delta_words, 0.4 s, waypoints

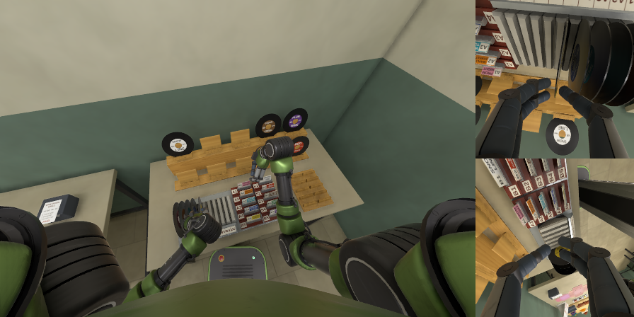R 72 651 340, -27 93 -26, 10 -24 -97, 12, tips 0 -15 145, 12 14 147, -12 14 147. L -179 766 203, -4 85 53, -97 9 -23, 12, tips 0 15 145, 12 -14 147, -12 -14 147. Base. Camera 974, 0 83 56, 100 0 0

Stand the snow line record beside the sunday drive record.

R right 1 close 1t500501500i500500500m500500500 L left 57 up 85 away 125 tipnear 4 cw 27 tipright 4 open 1t500500500i500500500m500500500
